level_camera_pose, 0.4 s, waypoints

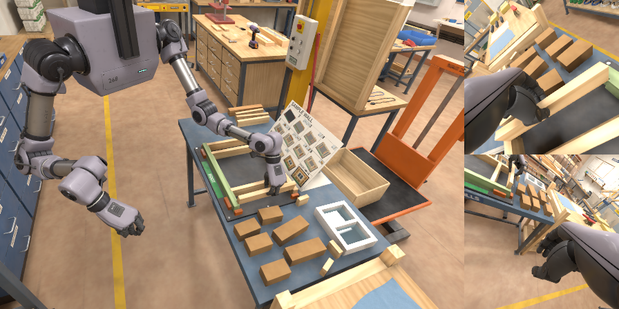R -273 734 481, 0 100 0, 99 0 -14, 28, tips 15 25 125, 22 68 125, 5 68 125, -11 40 66, -27 38 59. L 220 810 754, -6 99 15, -37 -16 92, 14, tips 15 -33 124, 22 -62 125, 5 -62 125, -12 -43 56, -28 -40 51. Base. Camera 894, 5 64 77, 100 -8 0
R432683370500600500599500486028t500500500i500500500m500500500r500500500l500500500 L555702439494599515463484592014t500500500i500500500m500500500r500500500l500500500 B500500500

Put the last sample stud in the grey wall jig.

L555703439498600505463494593000t503478492i499512496m500510496r500500499l500501501 B500499500
